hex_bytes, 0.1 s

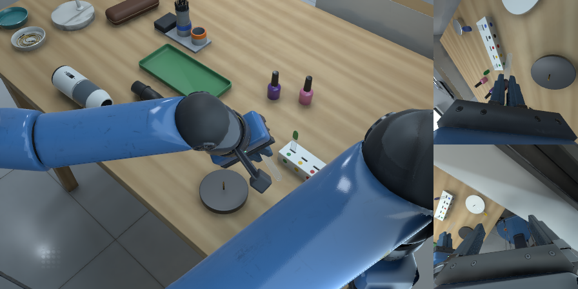R 135 473 181, 0 100 0, -1 0 -100, 94. L 59 610 468, 42 82 40, -84 51 -17, 11. Camera 720, -2 78 62, 100 3 0

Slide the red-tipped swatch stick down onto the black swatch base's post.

8008008008008008000007C98AE7D37AC88C616E98
